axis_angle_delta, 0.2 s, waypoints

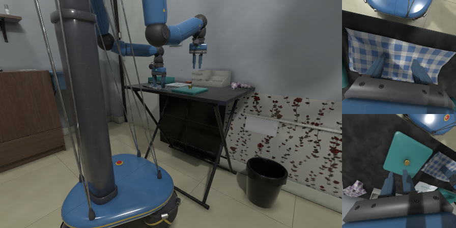R 441 -204 892, 14 10 -98, -58 82 0, 22. L 407 71 758, 0 1 -100, -1 100 1, 69. Base. Camera -420 -717 922, 73 60 -31, 64 -77 0

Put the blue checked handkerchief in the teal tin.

right position: 0.0 0.0 0.0
left position: 0.0 0.0 -0.7; rotation: -0.52 -0.85 0.08 0.1
base: 0.0 0.0 0.0
